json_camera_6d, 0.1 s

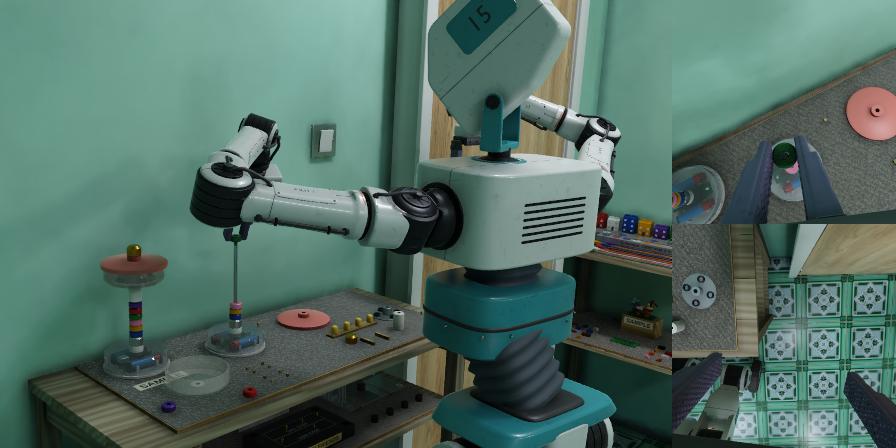R 347 -83 1870, -3 98 21, 81 -10 58, 128. L -211 19 1568, -25 74 62, 90 -6 43, 24. Base. Camera 621, 3 -98 -21
{"right": {"position": [0.347, -0.083, 1.870], "rotation": [-0.591, -0.192, 0.783, 0.806, -0.098, 0.584], "gripper": 0.128}, "left": {"position": [-0.211, 0.019, 1.568], "rotation": [-0.360, -0.667, 0.652, 0.899, -0.061, 0.434], "gripper": 0.024}, "base": [0.000, 0.000, 0.000]}

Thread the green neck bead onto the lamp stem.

{"right": {"position": [0.347, -0.083, 1.870], "rotation": [-0.591, -0.192, 0.783, 0.806, -0.098, 0.584], "gripper": 0.128}, "left": {"position": [-0.211, 0.026, 1.569], "rotation": [-0.360, -0.667, 0.652, 0.899, -0.061, 0.434], "gripper": 0.000}, "base": [0.000, 0.000, 0.000]}
